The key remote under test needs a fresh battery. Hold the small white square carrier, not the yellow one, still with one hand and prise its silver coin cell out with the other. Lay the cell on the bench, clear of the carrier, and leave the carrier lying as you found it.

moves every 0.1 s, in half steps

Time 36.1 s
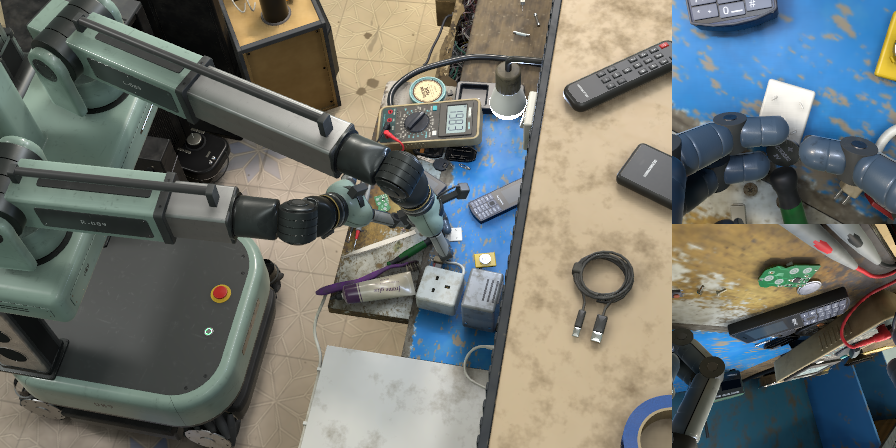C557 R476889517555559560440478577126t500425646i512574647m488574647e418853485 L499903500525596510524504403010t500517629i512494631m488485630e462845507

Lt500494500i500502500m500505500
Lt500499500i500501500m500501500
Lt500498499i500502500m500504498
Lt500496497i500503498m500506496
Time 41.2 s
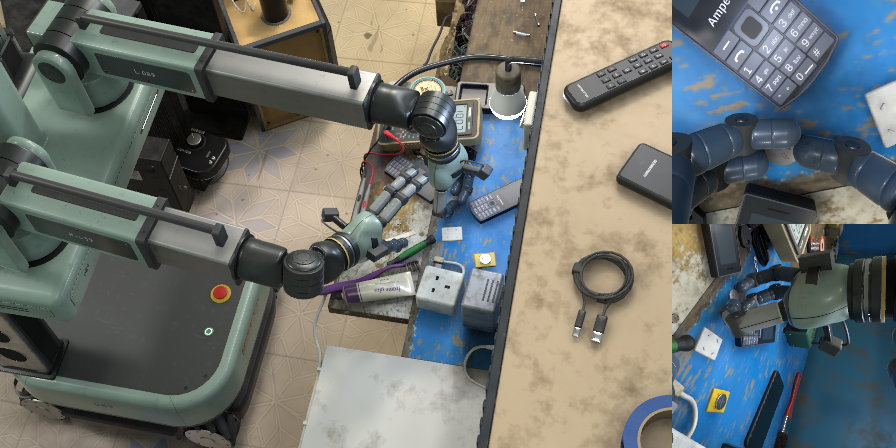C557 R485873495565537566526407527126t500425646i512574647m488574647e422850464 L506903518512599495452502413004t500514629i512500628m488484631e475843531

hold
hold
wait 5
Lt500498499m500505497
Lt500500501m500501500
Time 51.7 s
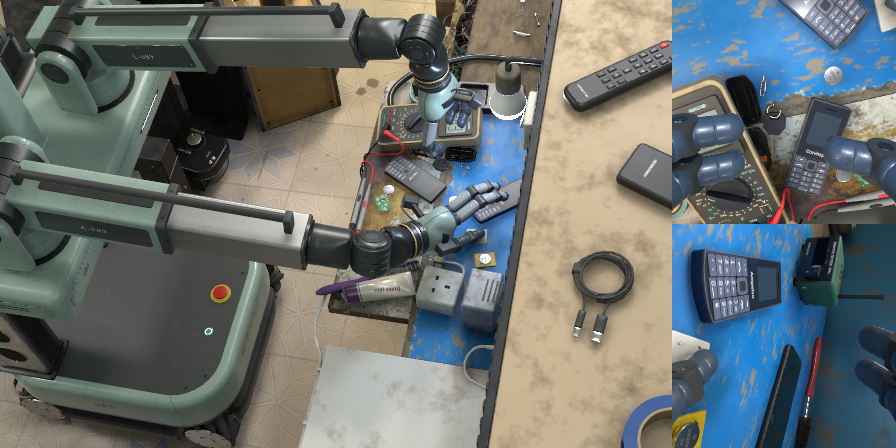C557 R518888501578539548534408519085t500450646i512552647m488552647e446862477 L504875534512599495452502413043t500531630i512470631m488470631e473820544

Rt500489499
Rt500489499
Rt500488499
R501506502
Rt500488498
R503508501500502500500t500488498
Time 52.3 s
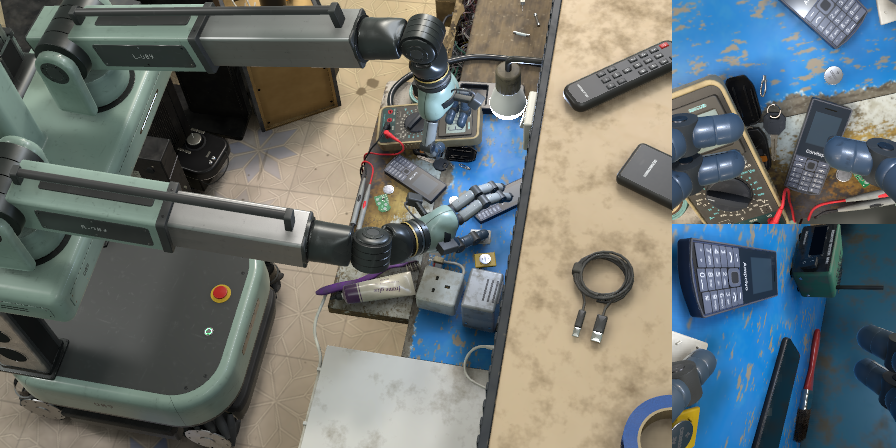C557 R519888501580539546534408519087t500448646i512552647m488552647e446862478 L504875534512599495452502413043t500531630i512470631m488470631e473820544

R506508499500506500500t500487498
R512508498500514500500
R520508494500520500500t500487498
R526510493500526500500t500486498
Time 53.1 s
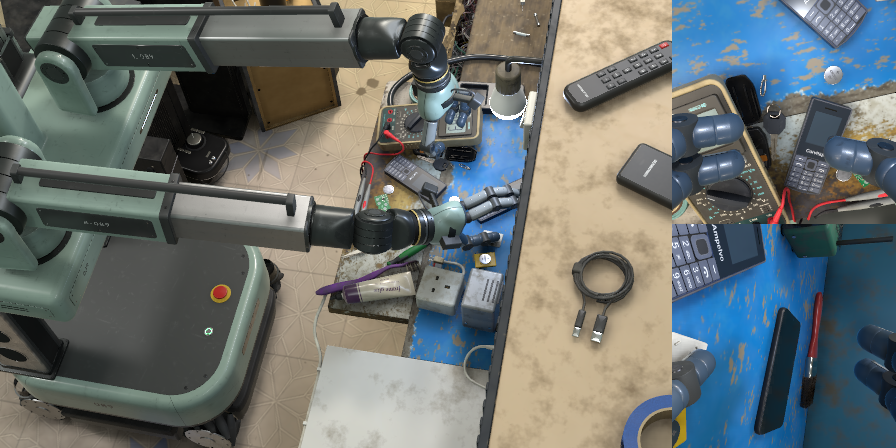C557 R524888498587540529538408511087t500448645i512552647m488552647e447862485 L504875534512599495452502413043t500531630i512470631m488470631e473820544

R517510493
Rt500484498
hold
Rt500484498
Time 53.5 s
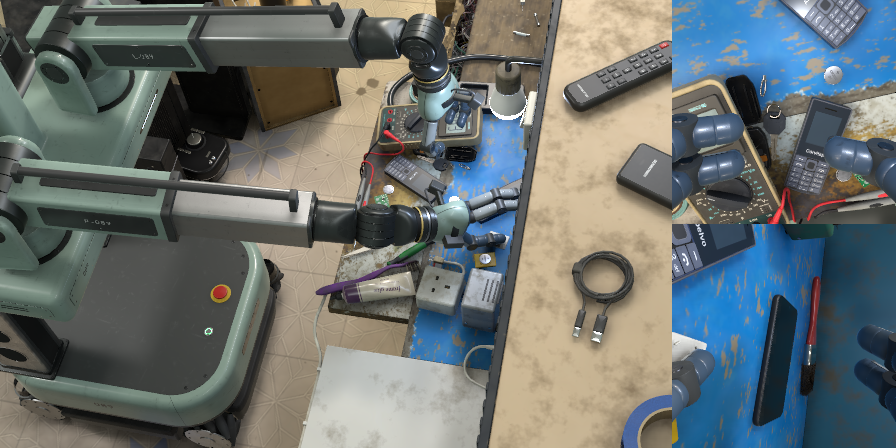C557 R527888497590539522538408508088t500447646i512552647m488552647e448862487 L504875534512599495452502413043t500531630i512470631m488470631e473820544

Rt500484498
hold
R506510499499502498500t500483497
R512510493499506498500
R521510484499514498500
R529512478500518500500
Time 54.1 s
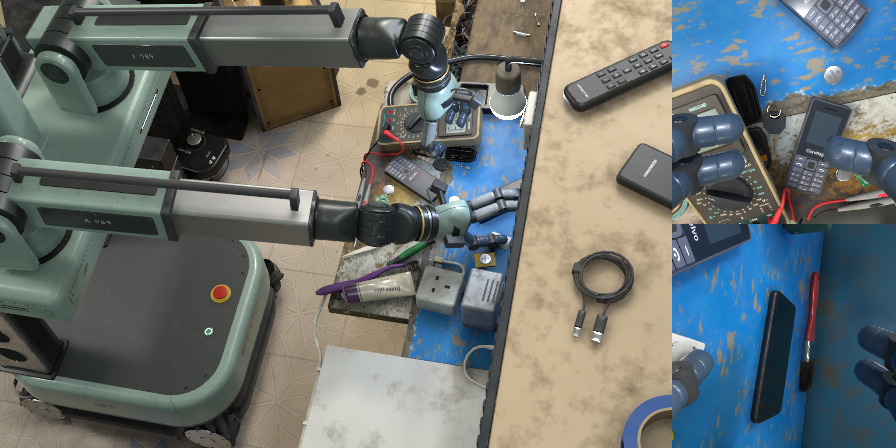C557 R528888496590539519538408507088t500447646i512552647m488552647e448862488 L504875534512599495452502413043t500531630i512470631m488470631e473820544

R534512470500524500500
R537514464500528500500
R537512460499530498500
R536512458499530498500
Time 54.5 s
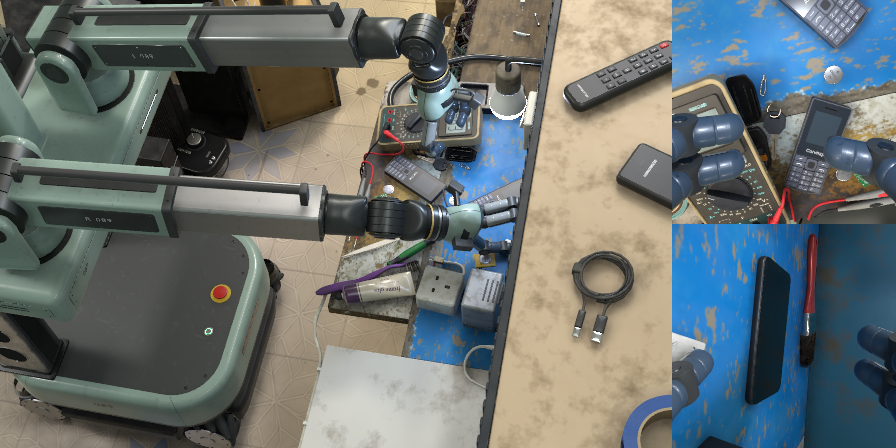C557 R533888490592539506539408501088t500447646i512552647m488552647e453862490 L504875534512599495452502413043t500531630i512470631m488470631e473820544

R533512460499528498500t500483497
R528512463499524498500
R521512471499518498500
R515512478499514498500
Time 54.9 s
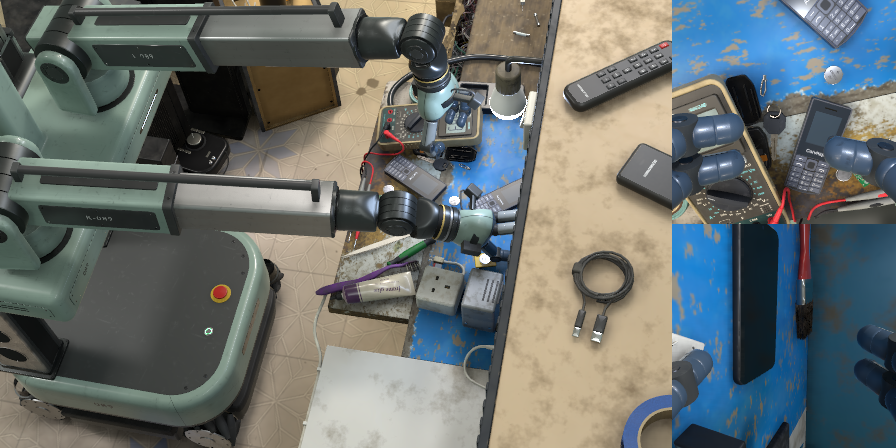C557 R538888485592539493539408495089t500446645i512552647m488552647e457862491 L504875534512599495452502413043t500531630i512470631m488470631e473820544

R510512485
hold
hold
hold
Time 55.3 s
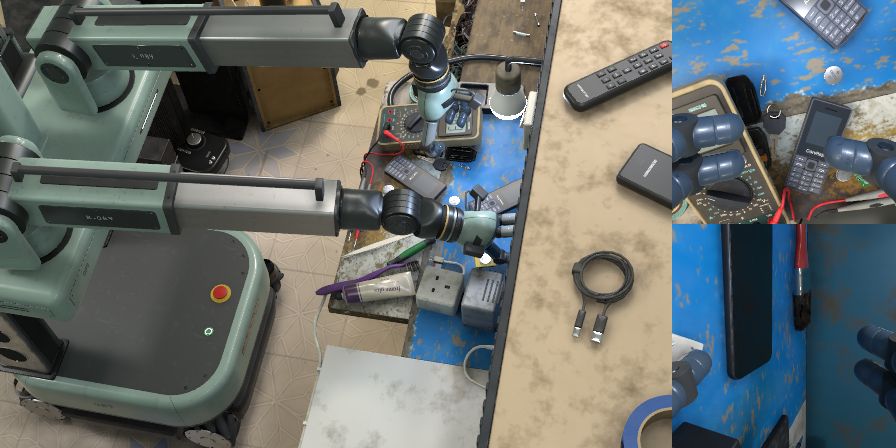C557 R539888483592538489538408494089t500446645i512552647m488552647e458862491 L504875534512599495452502413043t500531630i512470631m488470631e473820544

hold
R501506497
R501498497t500485497
R501490497
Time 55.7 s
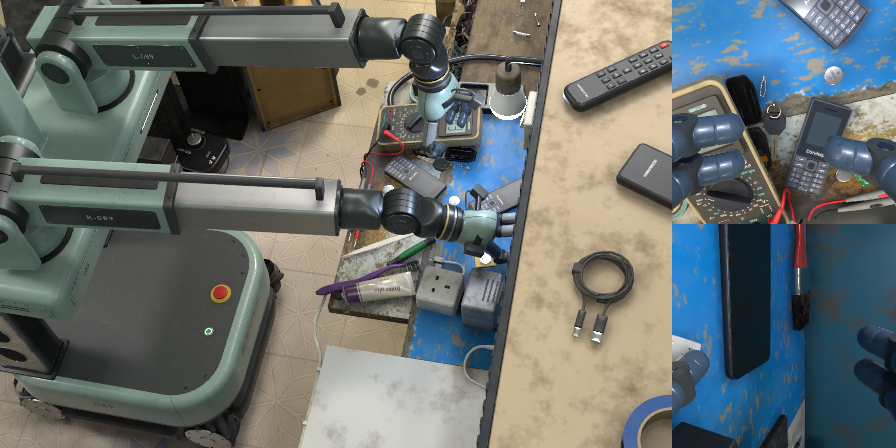C557 R539887483592538489538408494092t500443645i512552647m488552647e458862492 L504876534512599495452502413043t500531630i512470631m488470631e473820544

R500482496t500487498
R498474496
R499468498t500494499
R497462499t500499500
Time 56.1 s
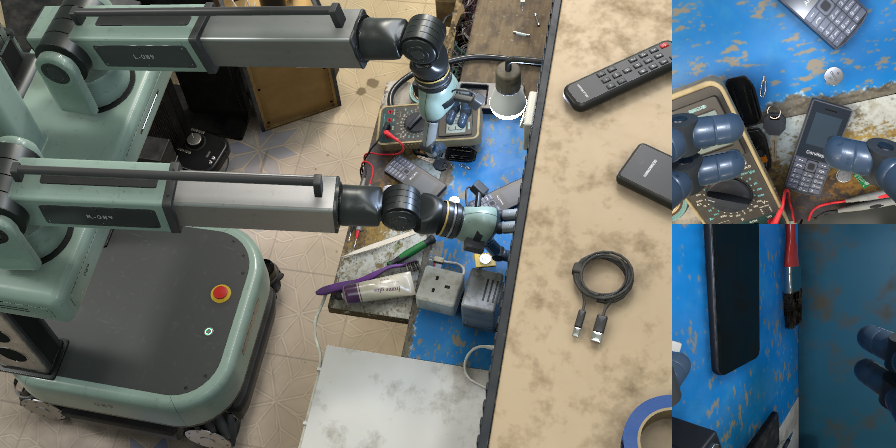C557 R539883482592538489538408494102t500433644i512552647m488552647e458859491 L504876534512599495452502413043t500531630i512470631m488470631e473820544

R493458499t500510502
R479450500t500512502
R462446498t500511501
R440446498
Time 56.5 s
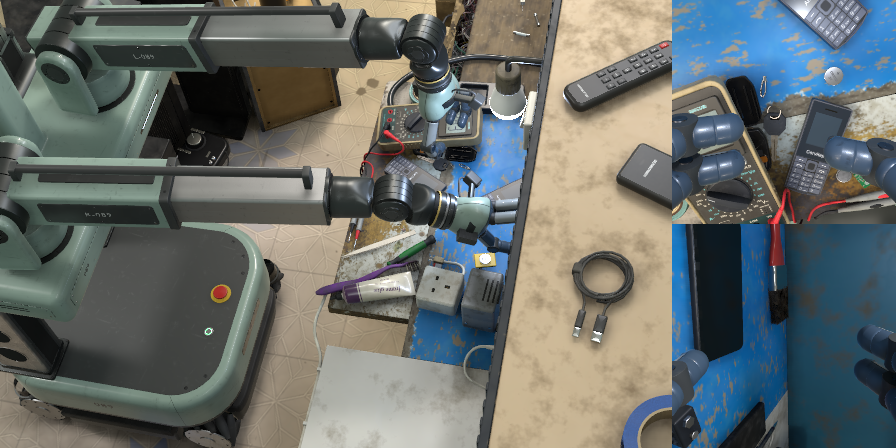C557 R535875482592538489538408494090t500445645i512552647m488552647e455852491 L504876534512599495452502413043t500531630i512470631m488470631e473820544

R424450498
R412458497
R405466497
R403474497
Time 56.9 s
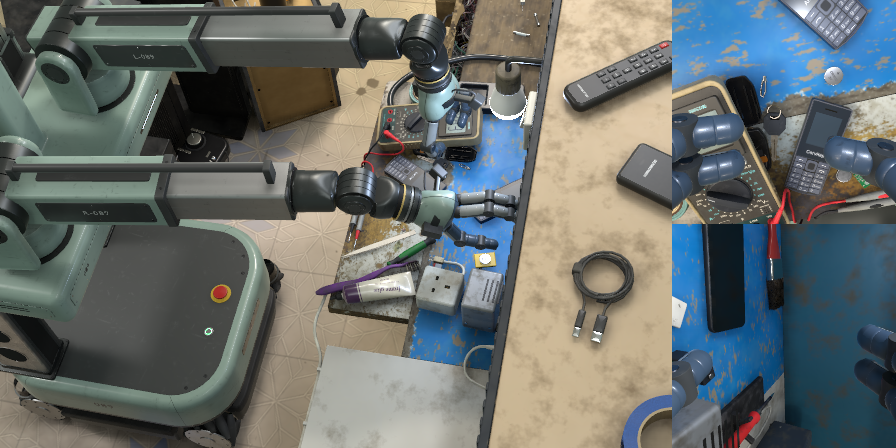C557 R521868482592538489538408494089t500446645i512552647m488552647e442846491 L504876534512599495452502413043t500531630i512470631m488470631e473820544

R403480497
R408484497
R414488496
R430490497
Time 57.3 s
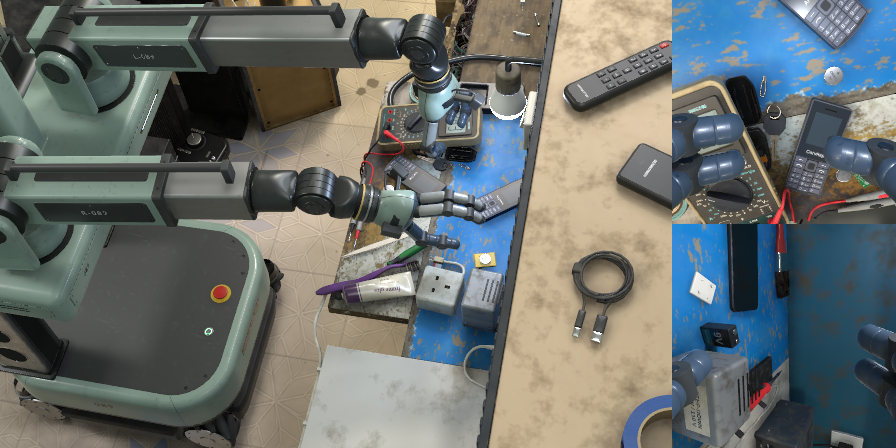C557 R507866481592538489538408494089t500446645i512552647m488552647e426844491 L504876534512599495452502413043t500531630i512470631m488470631e473820544

R447494499
R468496499
hold
hold
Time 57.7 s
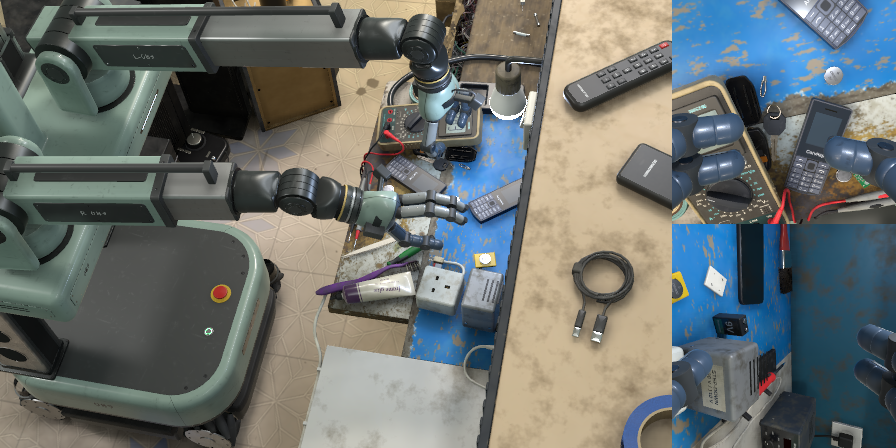C557 R500866481592538489538408494089t500446645i512552647m488552647e419844491 L504876534512599495452502413043t500531630i512470631m488470631e473820544

hold
hold
hold
hold
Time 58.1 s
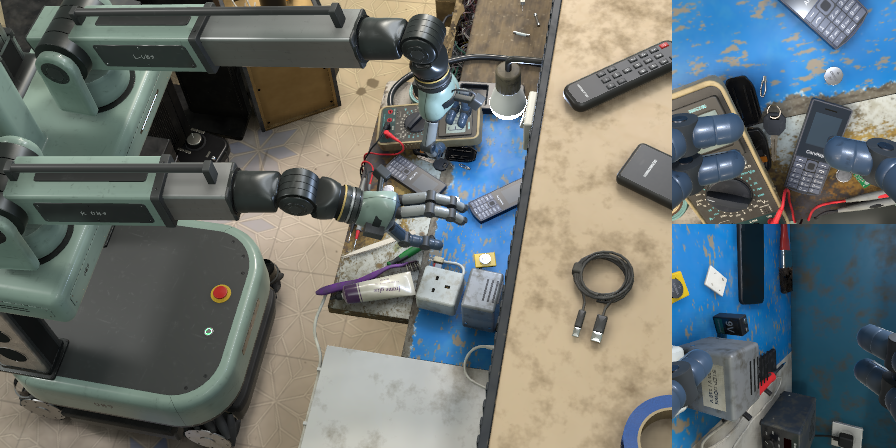C557 R500866481592538489538408494089t500446645i512552647m488552647e419844491 L504876534512599495452502413043t500531630i512470631m488470631e473820544

hold
hold
hold
hold
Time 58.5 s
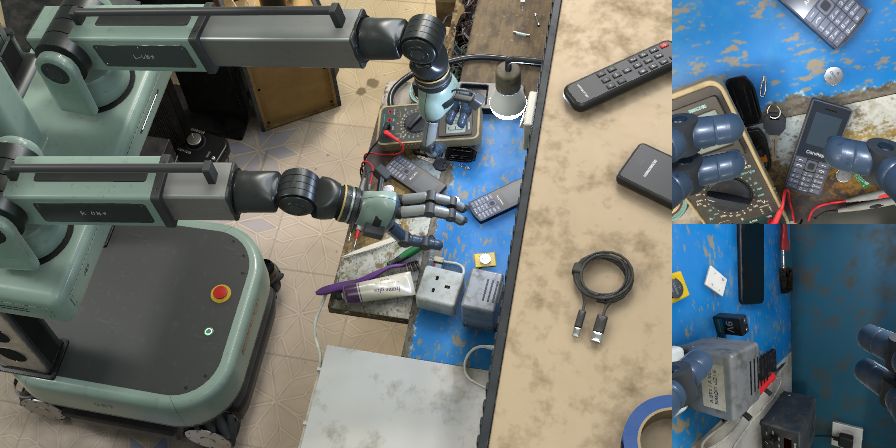C557 R500866481592538489538408494089t500446645i512552647m488552647e419844491 L504876534512599495452502413043t500531630i512470631m488470631e473820544

done
